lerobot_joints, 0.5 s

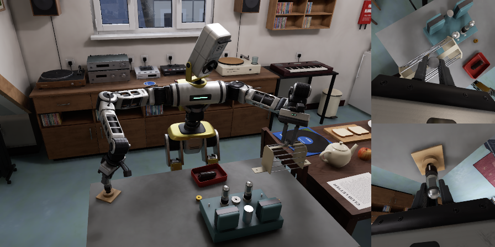R joints 112 60 -126 79 -91 95 -38, 431 -493 96, -25 -34 -91, 80 -60 0, 27. L joints 84 38 -43 75 -103 100 -11, 580 233 289, 37 -33 -87, -68 -74 0, 25. Torso joints 411. Base. Camera 1403 -371 856, -86 20 -47, 21 98 1
{"right_j1.pos": 111.5, "right_j2.pos": 59.7, "right_j3.pos": -126.3, "right_j4.pos": 79.0, "right_j5.pos": -91.4, "right_j6.pos": 95.0, "right_j7.pos": -37.6, "right_grip.pos": 25, "left_j1.pos": 83.8, "left_j2.pos": 37.6, "left_j3.pos": -43.1, "left_j4.pos": 74.8, "left_j5.pos": -102.6, "left_j6.pos": 100.3, "left_j7.pos": -11.4, "left_grip.pos": 23, "t1.pos": 410.6, "forward.pos": 0.0, "left.pos": 0.0, "turn_left.pos": 0.0}

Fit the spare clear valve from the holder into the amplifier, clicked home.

{"right_j1.pos": 119.6, "right_j2.pos": 55.7, "right_j3.pos": -120.8, "right_j4.pos": 88.4, "right_j5.pos": -92.3, "right_j6.pos": 101.5, "right_j7.pos": -48.8, "right_grip.pos": 19, "left_j1.pos": 83.9, "left_j2.pos": 37.6, "left_j3.pos": -43.1, "left_j4.pos": 74.8, "left_j5.pos": -102.6, "left_j6.pos": 100.3, "left_j7.pos": -11.4, "left_grip.pos": 0, "t1.pos": 410.7, "forward.pos": 0.0, "left.pos": 0.0, "turn_left.pos": 0.0}
